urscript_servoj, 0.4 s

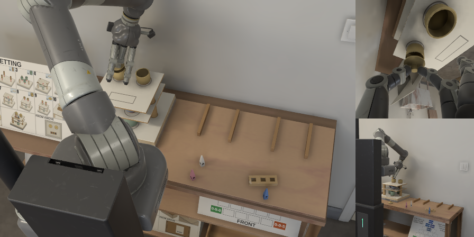R joints -45 60 -50 90 44 89 101, 610 233 281, -16 38 -91, -92 -39 0, 12, tips 0 -20 176, 30 101 174, 0 16 178, -30 100 173. Torso joints 932. Camera -404 -336 1302, 60 21 -77, 25 -97 -7
servoj([-0.7871, 1.0444, -0.8751, 1.5682, 0.7736, 1.5593, 1.7706])
rq_move(234)
set_thumb([0.000, -0.020, 0.176])
set_index([0.030, 0.101, 0.174])
set_middle([0.000, 0.016, 0.178])
set_ring([-0.030, 0.100, 0.173])
set_torso([0.932])

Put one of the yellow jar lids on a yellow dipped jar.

servoj([-0.7821, 1.0802, -0.8711, 1.5638, 0.8099, 1.5512, 1.7516])
rq_move(255)
set_thumb([0.000, -0.018, 0.175])
set_middle([0.000, 0.013, 0.176])
set_ring([-0.030, 0.102, 0.173])
